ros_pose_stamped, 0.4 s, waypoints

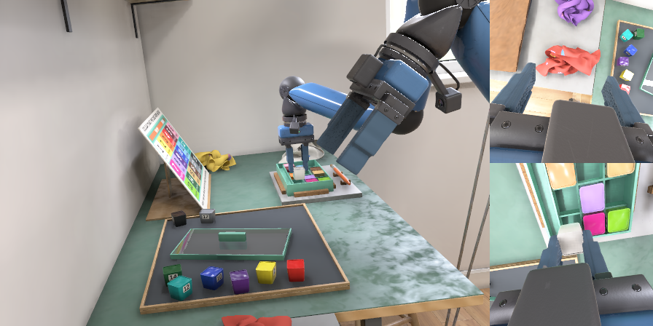R 288 -559 94, 0 0 -100, -98 20 0, 31. L 494 131 313, 63 -13 -77, -20 -98 0, 94. Camera 750 650 457, -24 -94 -25, -96 27 -10
right_pose: {position: {x: 0.2880, y: -0.5590, z: 0.0944}, orientation: {x: 0.631, y: -0.776, z: -0.001, w: 0.000}}
right_gripper: {position: 0.0313}
left_pose: {position: {x: 0.4945, y: 0.1313, z: 0.3133}, orientation: {x: 0.935, y: -0.094, z: 0.340, w: 0.034}}
left_gripper: {position: 0.0940}

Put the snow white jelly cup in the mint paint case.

right_pose: {position: {x: 0.2866, y: -0.5599, z: 0.0923}, orientation: {x: 0.630, y: -0.777, z: 0.001, w: -0.001}}
right_gripper: {position: 0.0217}
left_pose: {position: {x: 0.4950, y: 0.1313, z: 0.3131}, orientation: {x: 0.935, y: -0.094, z: 0.340, w: 0.034}}
